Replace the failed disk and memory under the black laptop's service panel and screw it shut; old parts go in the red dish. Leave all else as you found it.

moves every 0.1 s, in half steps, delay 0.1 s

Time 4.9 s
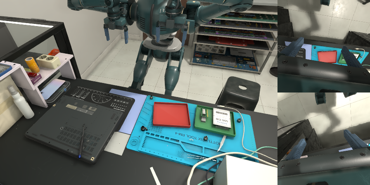C543 R464617487500600499593500462110e402573530 L533600443499600500593501462110e607557455

hold
R500496500 L500496500
R500488500e500488500 L500486500e500488500
R500474500e500474500 L500474500e500472500
R500462500e500462500 L500462500e500460500
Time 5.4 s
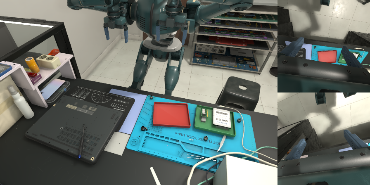C543 R464614487500600499593500462110e402570530 L533597443499600500593501462110e607554455

R500454500e500456500 L500454500e500458500
R500448500e503452500 L500448500e499456501
R500452500e500456500 L500452500e499456501
R500458500e500458500 L500458500e500458500
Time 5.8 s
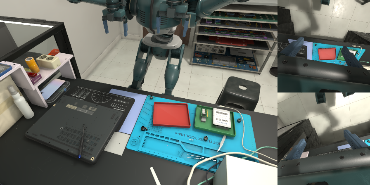C543 R464603487500600499593500462110e403561530 L533587443499600500593501462110e607545455

R500458500e500458500 L500460500e500458500
R500458500e500458500 L500460500e500460500
R500460500e500460500 L500460500e500460500
R500462500e500460500 L500460500e500460500
